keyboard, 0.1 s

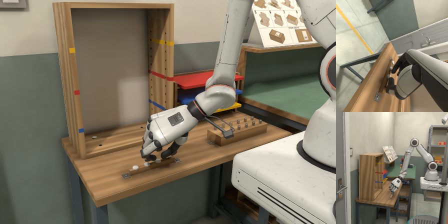R -33 451 794, -32 87 38, -85 -8 -52, 5, tips 24 47 155, 25 87 157, 9 61 105, -14 57 94, -31 56 84. Base. Camera 480, 0 35 94, 100 0 0

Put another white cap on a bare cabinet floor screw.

> f2 x1
